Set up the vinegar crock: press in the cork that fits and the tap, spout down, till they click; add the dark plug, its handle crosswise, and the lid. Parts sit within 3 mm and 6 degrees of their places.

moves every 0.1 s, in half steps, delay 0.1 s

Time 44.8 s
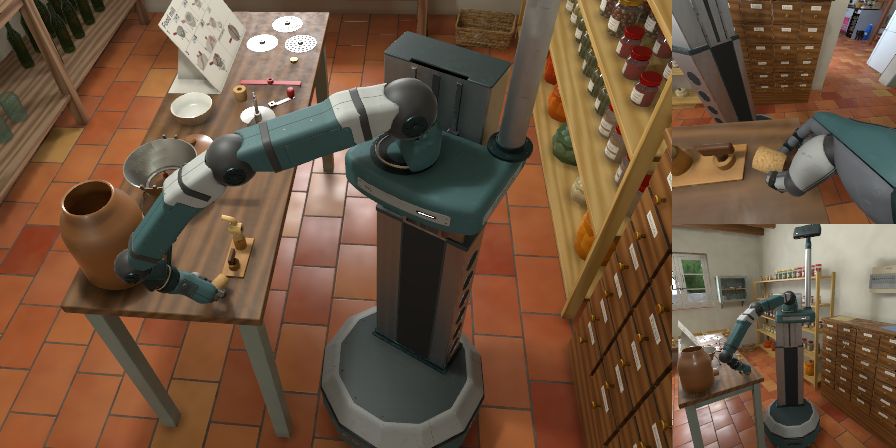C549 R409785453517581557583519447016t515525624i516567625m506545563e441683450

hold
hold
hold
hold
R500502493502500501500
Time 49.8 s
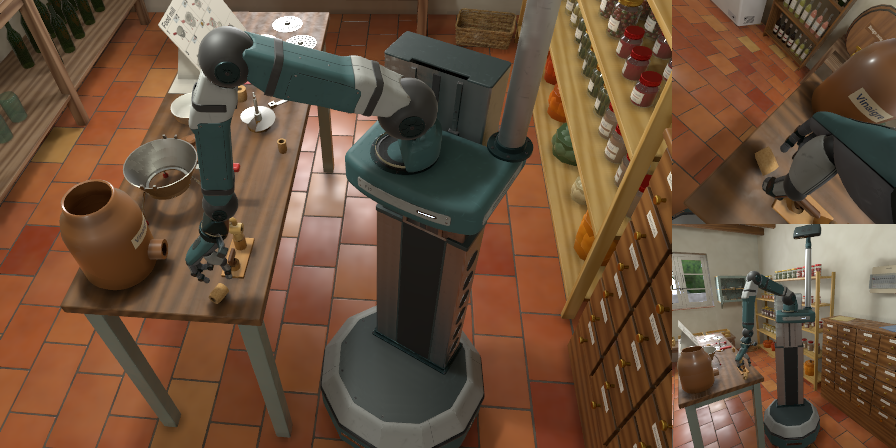C549 R411774453520597485403522514028t515517624i515577625m506544574e445630462

R509516517470554538500
R507518516471546537500
R508520514475538531500
R506522510480526523500
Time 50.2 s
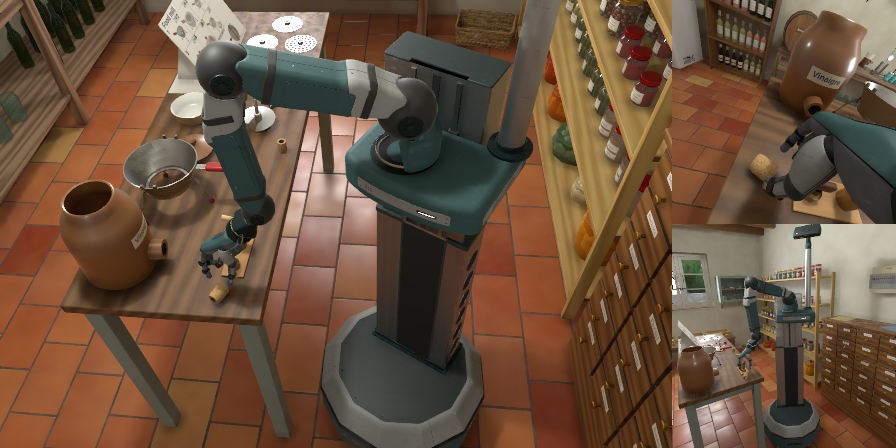C549 R412777456486592464410504544028t515517624i515577625m506544574e441641465

R503522506486518515500
R500514504492510509500
hold
hold
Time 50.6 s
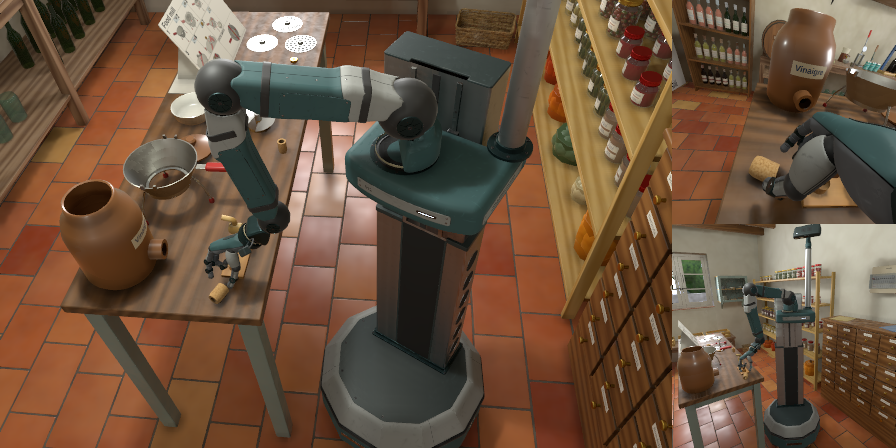C549 R412780456476588459414501551028t515517624i515577625m506544574e439648466

hold
R500512500
R500524500502498501500t500501500i500499500
R500530500
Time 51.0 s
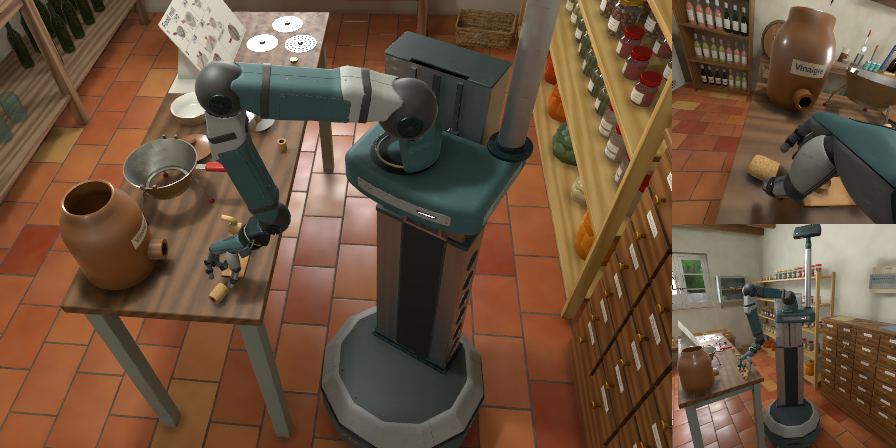C549 R412782456476588459414500551028t515517624i515577625m506544574e439650466

R500528500i499500500
R499524502t500504500i500496500
R502520501t500500501i500499500
R500512500t500505500i500495500m500500499
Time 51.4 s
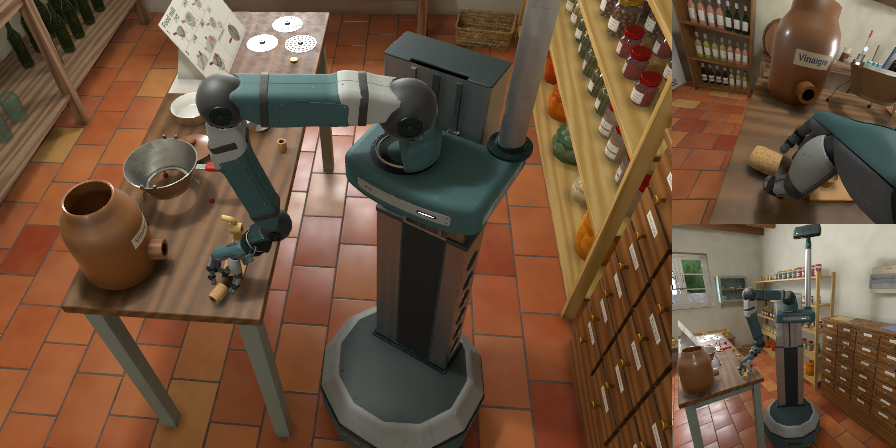C549 R412788456476588460414500551025t515519624i515574625m506544574e438656466

Rt500499500i499500500m500500501
Rt500499500i500501500
Rt500505500i500495500m500500501
Rt500505500i500495500
Rt500505500i500495500
